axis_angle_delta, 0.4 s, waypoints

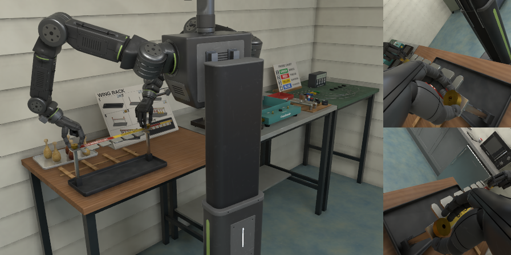R 393 85 1040, 0 0 -100, -55 83 0, 36, tips 12 15 104, 20 64 106, 6 63 105, -8 34 55, -18 33 50. L 335 422 1039, -1 0 -100, 25 97 0, 19, tips 13 -23 104, 20 -55 105, 6 -54 105, -9 -36 47, -18 -35 43. Base. Camera -999 740 1534, 80 -51 -32, -54 -84 -2

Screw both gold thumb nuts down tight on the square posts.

right position: -0.1 0.0 -0.1; gripper: 3.2; thumb: 0.0 0.2 0.0; index: 0.0 -0.3 0.0; middle: 0.0 -0.3 0.0; ring: 0.0 0.0 -0.1; little: 0.1 0.1 -0.1
left position: -0.1 0.0 0.1; rotation: 0.34 0.18 0.92 0.1; gripper: 0.5; thumb: 0.0 -1.5 -0.4; index: -0.1 0.8 -0.2; middle: -0.1 0.7 -0.3; ring: 0.1 0.1 0.0; little: 0.1 0.1 0.1
base: 0.0 0.0 0.0
